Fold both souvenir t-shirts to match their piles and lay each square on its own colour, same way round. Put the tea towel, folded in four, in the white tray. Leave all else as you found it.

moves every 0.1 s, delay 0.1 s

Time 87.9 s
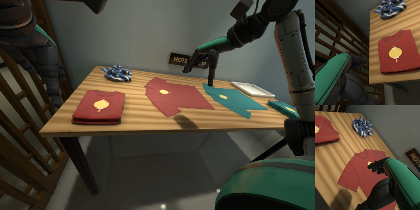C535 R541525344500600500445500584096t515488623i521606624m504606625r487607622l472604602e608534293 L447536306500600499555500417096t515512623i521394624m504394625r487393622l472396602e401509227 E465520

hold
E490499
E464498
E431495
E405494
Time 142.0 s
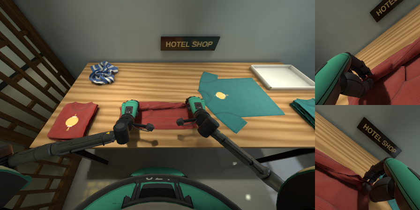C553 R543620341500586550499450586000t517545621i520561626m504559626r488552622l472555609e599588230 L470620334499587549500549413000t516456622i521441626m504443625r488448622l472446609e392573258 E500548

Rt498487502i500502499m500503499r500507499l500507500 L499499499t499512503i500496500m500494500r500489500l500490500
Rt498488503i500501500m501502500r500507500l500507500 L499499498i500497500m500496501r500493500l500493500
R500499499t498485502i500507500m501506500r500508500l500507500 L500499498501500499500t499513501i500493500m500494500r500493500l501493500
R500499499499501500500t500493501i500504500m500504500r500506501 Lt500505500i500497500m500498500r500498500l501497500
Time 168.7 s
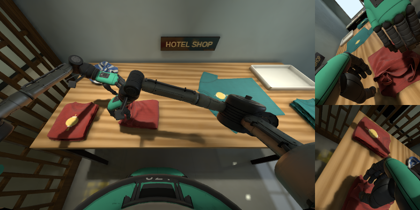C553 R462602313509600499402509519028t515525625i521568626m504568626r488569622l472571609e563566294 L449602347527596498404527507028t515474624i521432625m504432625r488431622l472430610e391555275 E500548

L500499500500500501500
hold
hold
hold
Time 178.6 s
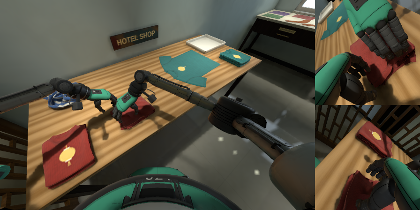C553 R464611320496600498413495451062t515510625i521588625m504587625r487588622l473585609e557567294 L434611331495600496418493442050t515486624i521420625m504421626r488423622l473418609e375542252 E500548

R507488500499518498500t500502500i500495500m500496500r500495500e520496500 L501490508500503498500l500499500
R507491501499517499500t500507500i500497500 L502492508500503498500
R508493501500517499500t500499500i500499500m500499500r500499500 L502492508500503498500
R508494500499518499500t500499500i500499500r500499500 L502494508500503498500
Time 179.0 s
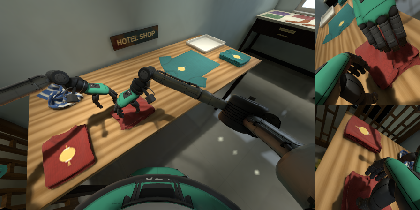C553 R467606320498600498403497475052t515514625i521582626m504581625r487582622l472583609e566566293 L435607335498600496416496446054t515488624i521419625m504419625r488419622l473416609e376543254 E500548

R508494500499518499500 L502495508500503499500
R508495501499518499500 L503496508500503499500
R508496501499518499500 L503496507500503498500
R508496502499518499500 L503496508500503498500
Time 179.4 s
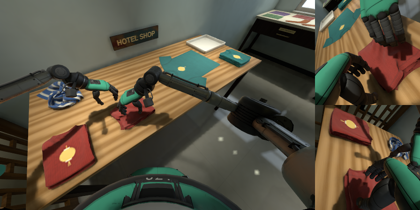C553 R470604321499600497400499502054t515512625i521581626m504582625r487582622l472583609e572566292 L436605338499600496414497450054t515488624i521419625m504419625r488419622l473416609e377545257 E500548

R508496502499518499500 L503497508500503499500
R508497501499517500500 L504497508500503499500
R508498502499517500500 L504498507500503499500e504500509
R507499502499518499500 L504498507500503499500
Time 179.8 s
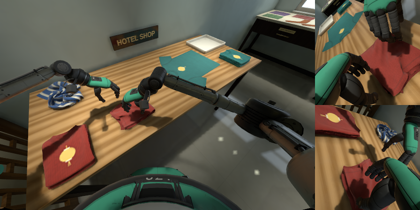C553 R473602321498600496404499527054t515512625i521581626m504582625r487582622l472583609e577567290 L437603342502600496411499454054t515488624i521419625m504419625r488419622l473416609e379546261 E500548

R507499503499518499500 L505499507500503499500
R506499503499518500500 L505499507
R506499504500518500500 L506499508499502500500
R506500504500518500500 L506499507499503500500
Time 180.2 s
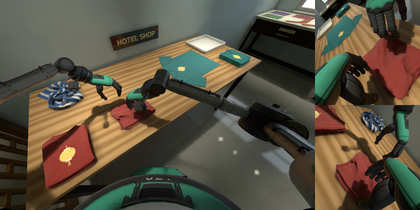C553 R476602323497600495415500552054t515512625i521581626m504582625r487582622l472583609e578569288 L439603345502600495410500457054t515488624i521419625m504419625r488419622l473416609e381547265 E500548

R506500504500518500500e502502498 L507500507500503500500
R505500504499518500500e501502499 L507500507500503500500
R505499503499517500500 L507500507499503500500
R505500503500517500500 L507500508500503500500
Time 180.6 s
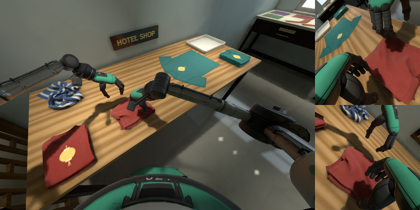C553 R479602324495600496431500573054t515512625i521581626m504582625r487582622l472583609e579570287 L442603348502600494408500461054t515488624i521419625m504419625r488419622l473416609e384549269 E500548

R505500504500518500500 L508500508500502500500
R505500504500518501500 L508500508500502499500
R506500504500518501500 L509500508500503499500
R506501503500518500500 L509500508500503500500
